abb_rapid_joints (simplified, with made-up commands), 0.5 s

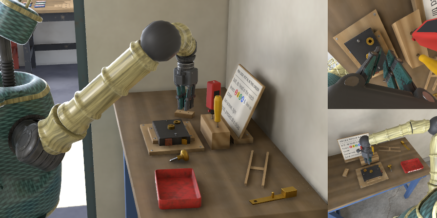R joints 143 30 45 106 -49 -71 27, 687 -125 143, 1 -1 -100, 39 -92 1, 17. Torso joints 464. Base. Camera -382 -1690 852, 49 79 -36, 85 -53 0
MoveAbsJ [143.0,30.4,45.3,106.1,-49.5,-71.2,27.4], v10, fine, tool0;
g_MoveTo 17.3;
Set_torso [464.4];
Set_base [0.0,0.0,0.0];

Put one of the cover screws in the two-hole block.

MoveAbsJ [149.7,31.8,37.4,113.1,-47.1,-66.2,55.7], v150, fine, tool0;
